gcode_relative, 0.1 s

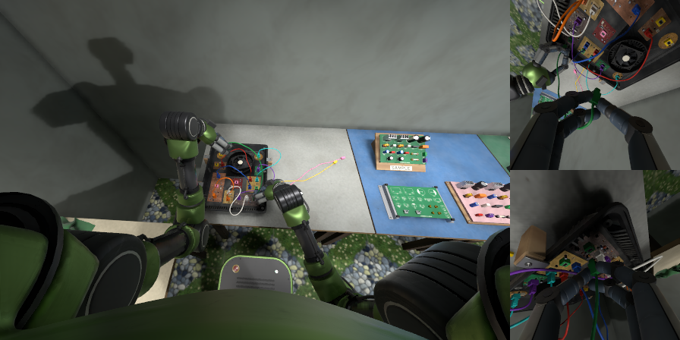R 419 18 81, 14 62 -77, -85 47 23, 0, tips 0 -11 146, 12 9 143, -12 -3 137. L 521 134 272, 16 -54 -83, 85 50 -17, 0, tips 0 9 146, 12 -11 145, -12 1 139. Base. Camera 101 5 802, 52 3 -85, 6 -100 0

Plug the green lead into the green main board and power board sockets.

T1 G91 G1 X0.0 Y0.1 Z-0.6
T2 G91 G1 X-0.5 Y0.4 Z-0.3
